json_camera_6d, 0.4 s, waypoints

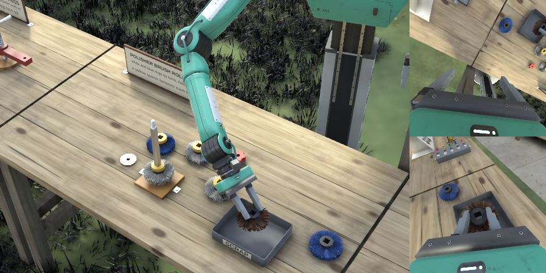R 139 216 1833, 50 86 -4, -79 44 -43, 39. L 576 -128 1629, 3 73 68, -95 -20 26, 110. Camera 1518, -3 -73 -68
{"right": {"position": [0.139, 0.216, 1.833], "rotation": [0.359, -0.247, -0.900, -0.787, 0.438, -0.434], "gripper": 0.039}, "left": {"position": [0.576, -0.128, 1.629], "rotation": [-0.323, 0.653, -0.684, -0.946, -0.199, 0.256], "gripper": 0.110}}

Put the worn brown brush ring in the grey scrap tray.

{"right": {"position": [0.140, 0.243, 1.857], "rotation": [0.359, -0.247, -0.900, -0.787, 0.438, -0.434], "gripper": 0.029}, "left": {"position": [0.576, -0.129, 1.629], "rotation": [-0.323, 0.653, -0.685, -0.946, -0.199, 0.257], "gripper": 0.110}}
